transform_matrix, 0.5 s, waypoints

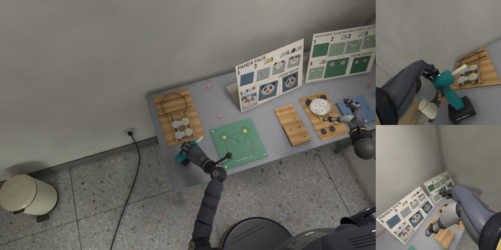R 475 -365 460, 75 10 -65, 24 -96 13, 96, tips 15 -12 123, 21 106 124, 4 106 125, -13 107 122, -28 104 102. L 675 185 148, 53 17 -83, -79 -25 -56, 35, tips 16 -25 124, 21 -75 125, 4 -76 125, -13 -76 121, -28 -71 109. Base. Camera 289 368 1440, 36 -16 -92, -43 -90 -1
right matrix: 0.615 0.236 0.752 0.475 0.251 -0.963 0.097 -0.365 0.748 0.129 -0.651 0.460; gripper: 0.096; thumb: 0.015 -0.012 0.123; index: 0.021 0.106 0.124; middle: 0.004 0.106 0.125; ring: -0.013 0.107 0.122; little: -0.028 0.104 0.102
left matrix: 0.303 -0.792 0.530 0.675 -0.953 -0.249 0.172 0.185 -0.004 -0.557 -0.830 0.148; gripper: 0.035; thumb: 0.016 -0.025 0.124; index: 0.021 -0.075 0.125; middle: 0.004 -0.076 0.125; ring: -0.013 -0.076 0.121; little: -0.028 -0.071 0.109
base: 0.000 0.000 0.000

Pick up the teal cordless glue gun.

right matrix: 0.615 0.236 0.752 0.476 0.251 -0.963 0.097 -0.365 0.748 0.130 -0.651 0.460
left matrix: 0.304 -0.790 0.532 0.675 -0.953 -0.252 0.171 0.185 -0.002 -0.559 -0.829 0.167; gripper: 0.021; thumb: 0.019 -0.064 0.106; index: 0.020 -0.050 0.118; middle: 0.004 -0.065 0.121; ring: -0.012 -0.071 0.121; little: -0.027 -0.069 0.109
